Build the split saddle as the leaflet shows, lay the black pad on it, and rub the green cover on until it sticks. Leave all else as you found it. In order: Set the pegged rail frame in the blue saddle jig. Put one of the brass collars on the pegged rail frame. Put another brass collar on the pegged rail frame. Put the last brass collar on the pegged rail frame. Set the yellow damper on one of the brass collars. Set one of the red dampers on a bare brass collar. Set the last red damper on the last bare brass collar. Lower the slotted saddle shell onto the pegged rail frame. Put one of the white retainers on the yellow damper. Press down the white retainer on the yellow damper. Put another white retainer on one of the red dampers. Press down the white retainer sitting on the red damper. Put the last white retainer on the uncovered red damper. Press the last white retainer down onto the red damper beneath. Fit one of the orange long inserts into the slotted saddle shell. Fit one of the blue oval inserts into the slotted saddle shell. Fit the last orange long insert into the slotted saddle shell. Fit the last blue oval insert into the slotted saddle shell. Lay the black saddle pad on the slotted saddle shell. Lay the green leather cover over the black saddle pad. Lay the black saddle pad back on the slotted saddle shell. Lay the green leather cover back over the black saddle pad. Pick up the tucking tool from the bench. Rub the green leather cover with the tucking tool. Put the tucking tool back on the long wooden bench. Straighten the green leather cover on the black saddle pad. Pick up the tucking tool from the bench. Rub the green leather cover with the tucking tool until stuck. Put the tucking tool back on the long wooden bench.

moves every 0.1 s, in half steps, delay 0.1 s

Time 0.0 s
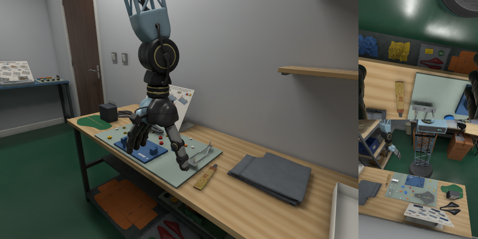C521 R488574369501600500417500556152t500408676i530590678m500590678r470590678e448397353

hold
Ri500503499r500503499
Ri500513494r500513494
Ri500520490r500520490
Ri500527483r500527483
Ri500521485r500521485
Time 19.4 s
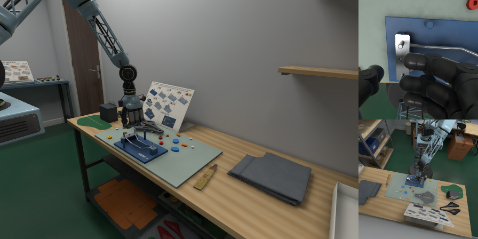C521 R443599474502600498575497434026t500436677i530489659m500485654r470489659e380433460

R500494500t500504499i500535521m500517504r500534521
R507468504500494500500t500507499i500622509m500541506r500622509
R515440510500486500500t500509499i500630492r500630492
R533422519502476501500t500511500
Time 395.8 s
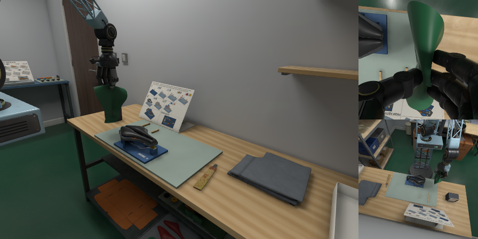C521 R407553508500600499422501563000t500496671i530527678m500519676r470526678e366409431

hold
hold
hold
hold
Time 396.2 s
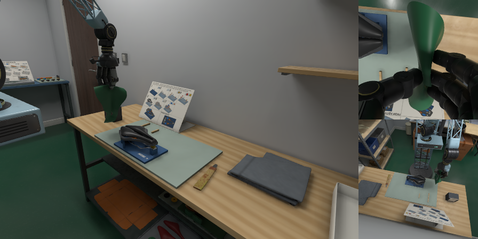C521 R407553508500600499422501563000t500496671i530527678m500519676r470526678e366409431

hold
hold
hold
hold
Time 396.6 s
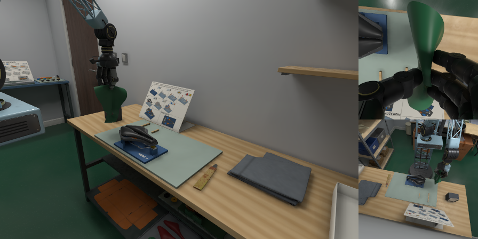C521 R407553508500600499422501563000t500496671i530527678m500519676r470526678e366409431

hold
hold
hold
hold
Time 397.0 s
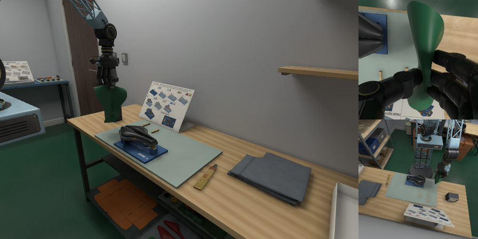C521 R407553508500600499422501563000t500496671i530527678m500519676r470526678e366409431

hold
hold
hold
hold
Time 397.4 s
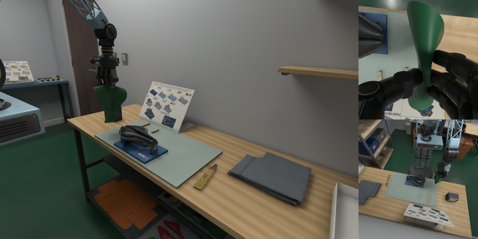C521 R407553508500600499422501563000t500496671i530527678m500519676r470526678e366409431

R507490493
R513478487
R518470478500502500500
R522466476
R527462472
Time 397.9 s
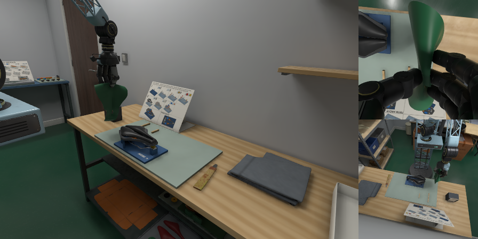C521 R410548505500600499422501563000t500496671i530527678m500519676r470526678e367406425

R533458467
R542456460
R548460455m500485494
R554468449
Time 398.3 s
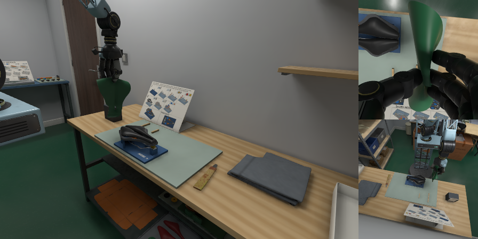C521 R418539497500600500422501563000t500496670i530527678m500519676r470526678e369402416

R558476447
R561486444
R563492445500502500500m500485494e511494483
R563498445
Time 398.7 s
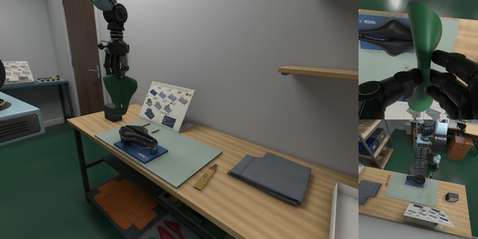C521 R430534486500600500423500563000t500496670i530527678m500520676r470526678e372400410

R562500447
R565500446
R565500446
R563500445498502499500m500485494
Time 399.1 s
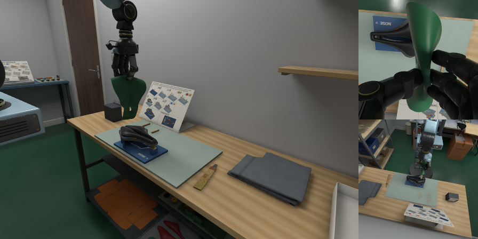C521 R444534474500600500423500564000t500497670i530527678m500520676r470526678e376399407

R563500445
R563500445
R563500445
R562500447
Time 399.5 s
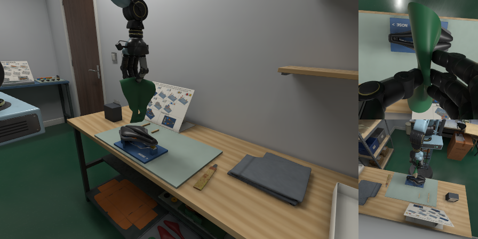C521 R458534462500600499423500564000t500497670i530527678m500520676r470526678e381400406

R562502447
R565502446e522506507
R565500446500502500500e523508508
R562502447
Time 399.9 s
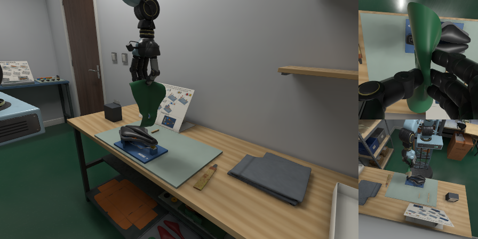C521 R471535450500600499424501564000t500497670i530527678m500520676r470526678e386401407

R562508447
R560522450
R552538455m500485494
R536552469
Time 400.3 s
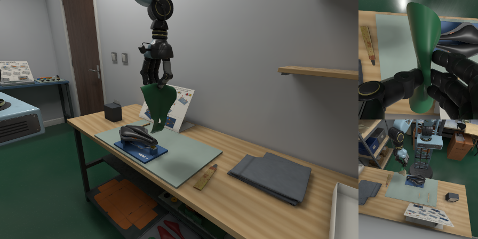C521 R484538439500600499424500565000t500497670i530527678m500521676r470526678e395404409

R522558481
R510558492
R502554497501502498500e522518526
R500546500
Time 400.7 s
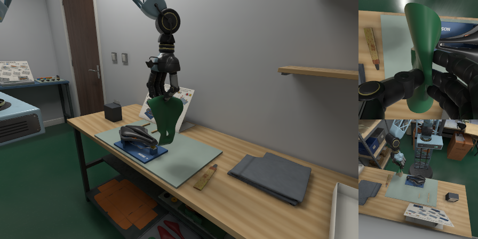C521 R489550435500600499424500565000t500497670i530527678m500521676r470526678e402409414

R499538502
R500528500
R500522500
hold
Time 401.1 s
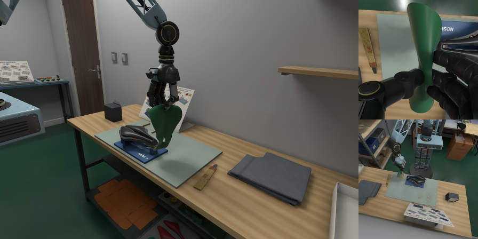C521 R489558435500600499425501566000t500497669i530527678m500521676r470526678e405411417

R498502499
hold
hold
hold
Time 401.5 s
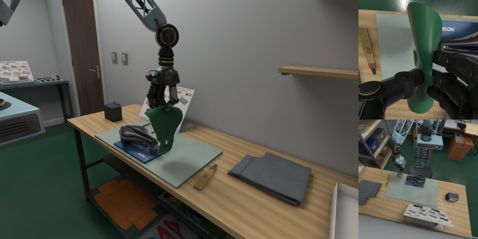C521 R489559435500600500425501566000t500497669i530527678m500521676r470526678e405411417

hold
hold
hold
hold
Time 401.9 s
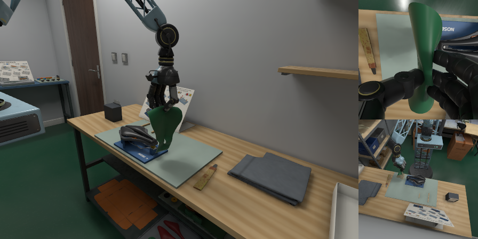C521 R489559435500600500425501566000t500497669i530527678m500521676r470526678e405411417

hold
hold
hold
Rm500485494
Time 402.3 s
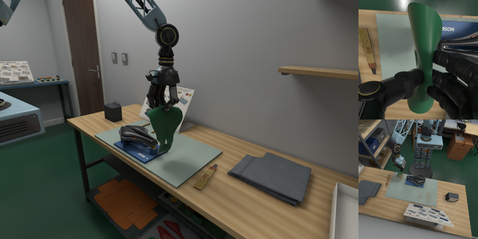C521 R489559435500600500425501566000t500498669i530527678m500521676r470526678e405411417

hold
hold
hold
hold
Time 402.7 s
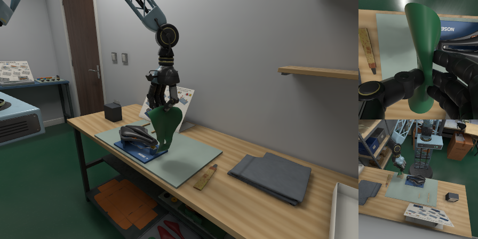C521 R489559435500600500425501566000t500498669i530527678m500521676r470526678e405411417

hold
hold
hold
hold
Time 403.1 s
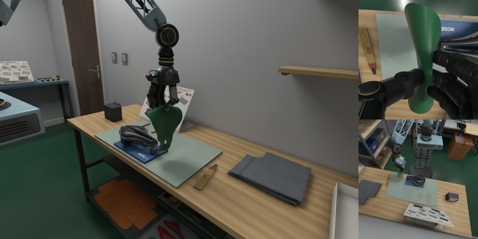C521 R489559435500600500425501566000t500498669i530527678m500521676r470526678e405411417

hold
hold
hold
hold
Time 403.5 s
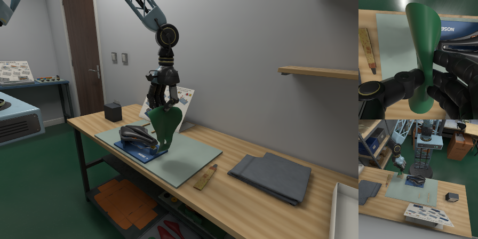C521 R489559435500600500425501566000t500498669i530527678m500521676r470526678e405411417

hold
hold
hold
hold
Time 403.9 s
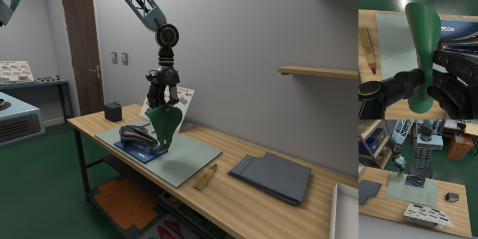C521 R489559435500600500425501566000t500498669i530527678m500521676r470526678e405411417

hold
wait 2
R492508509
R484514518
R478518527
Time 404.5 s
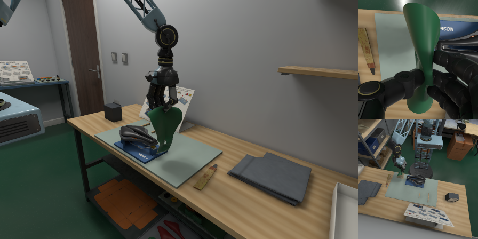C521 R487560437500600500425501566000t500498669i530527678m500521676r470526678e405411418

R475520532
R469520535
R463518536
R459518535
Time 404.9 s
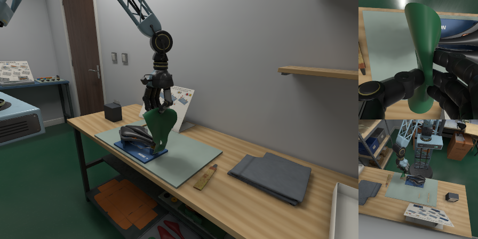C521 R481565444500600499425501566000t500498669i530527678m500521676r470526678e403412421

R456518536503500502500e485502516
R458520537506500506500
R456522536506500509500
R458526533510500511500
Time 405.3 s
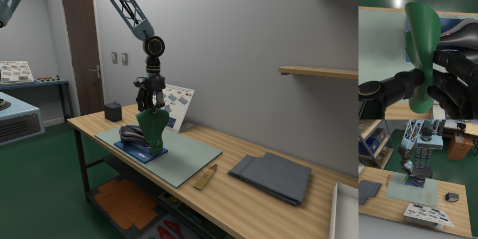C521 R471569452497600502425496566000t500498669i530527678m500521676r470526678e402413424

R459528531512500515500
R460532529515500517500
R463534529515500517500
R463532529517500518500
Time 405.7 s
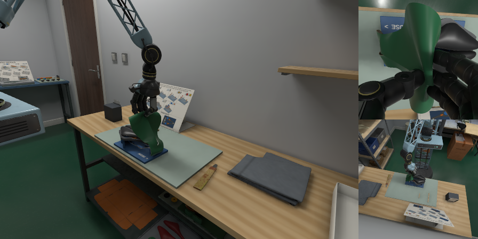C521 R462576459486598511426482565000t500498669i530527678m500521676r470526678e408415423

R461528528518500521500m500485494
R466526524519500522500e547520490
R470524521519500519500e546522491
R478522517515500514500e541518491
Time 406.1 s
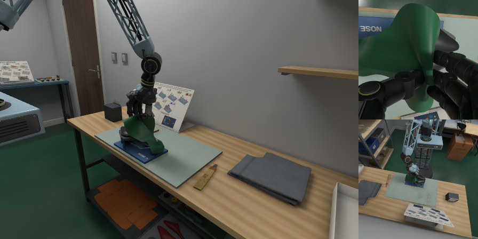C521 R454582465473593523430464561000t500498669i530527678m500521676r470526678e418419422

R485520509510500511500
R493524503
R499528502
R501528498499500497500
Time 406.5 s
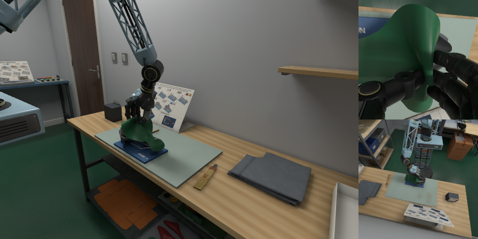C521 R452587467468591527431459560000t500498669i530527678m500521676r470526678e424423422

R502526497495500492500
R497522501486500484500
R492518505477500476500e446494544
R486510510477500473500e433488545
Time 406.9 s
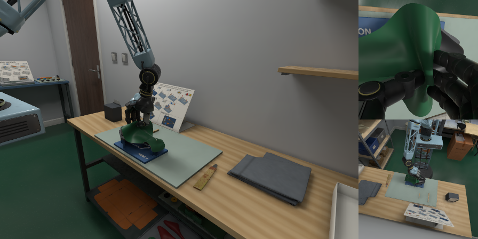C521 R452592466478596518428471563000t500498669i530527678m500521676r470526678e420424428

R487504513478500474500e433490545
R492502509486500481500e455494530
Re477498514
R500498500
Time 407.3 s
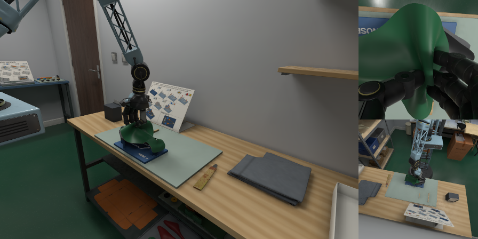C521 R450593468490599509425487565000t500498669i530527678m500521676r470526678e411423434

hold
hold
hold
hold
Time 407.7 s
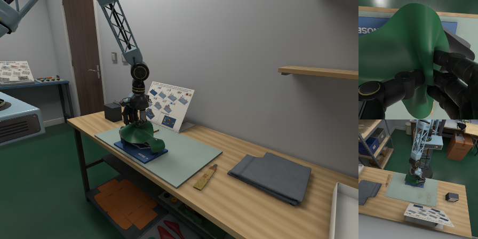C521 R451593468490599508425487565000t500499669i530527678m500521676r470526678e410423434

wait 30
R497500501502506501500
R493498503502510504500
R491498504502512504500
R491498506503514502500
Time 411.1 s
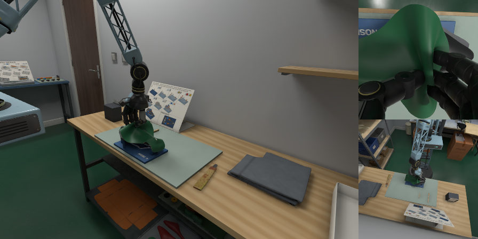C521 R450593469489599510428485568000t500499669i530527678m500521676r470526678e410422433

R491498506503514502500
R491498506502512501500
R491500506498508499500
R491502506497504498500
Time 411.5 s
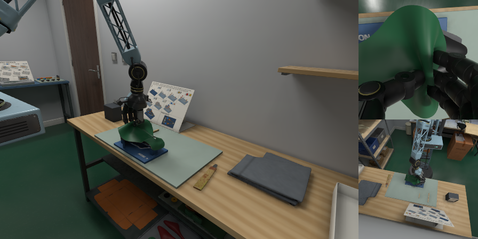C521 R448593470489599512435484574000t500499669i530527678m500521676r470526678e409422433

R495502504498502499500
hold
hold
hold
